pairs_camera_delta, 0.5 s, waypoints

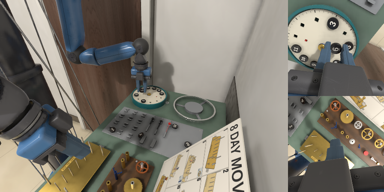R -142 127 331, 43 62 66, 43 50 -75, 0. L -10 -36 774, 2 82 57, -98 -9 17, 24. Base. Camera 477, -2 -83 -56

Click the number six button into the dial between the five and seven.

R: position x=+0 y=+0 z=+0 | L: position x=-24 y=-25 z=+47 rotation rx=+1.2 ry=+13.2 rz=+8.8 grip=-24 | base forward=+0 left=+0 turn_left=+0.0
